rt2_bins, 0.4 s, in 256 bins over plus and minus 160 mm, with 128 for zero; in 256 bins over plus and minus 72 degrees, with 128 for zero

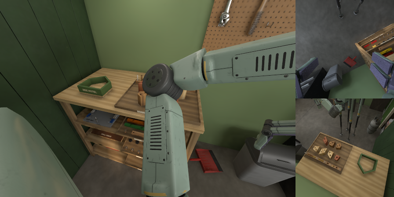R 496 -130 219, 0 0 -100, 18 98 0, 120. Base. Head 38 36. Camera 225 53 463, 64 49 -59, 61 -79 0

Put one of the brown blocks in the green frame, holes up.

0 128 128 128 128 128 128 0 135 133 130 128 128
